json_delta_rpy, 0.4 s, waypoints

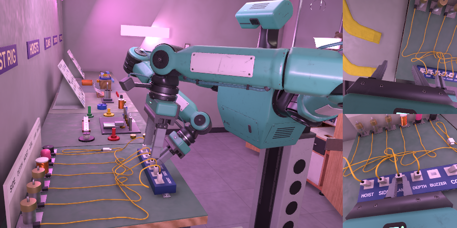R 472 7 48, 74 -9 -67, -12 -99 0, 16. L 585 260 218, 15 -2 -99, -11 -99 1, 70. Base. Camera 812 877 480, -39 -88 -26, -92 39 6

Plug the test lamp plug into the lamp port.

{"right": {"position": {"x": 0.7, "y": -0.2, "z": -8.6}, "rotation": {"roll": -0.1, "pitch": 0.1, "yaw": -0.1}, "grip": 0.00}, "left": {"position": {"x": -0.4, "y": 0.1, "z": 0.4}}, "base": {"forward": 0.6, "left": -0.3, "turn_left": 0.0}}
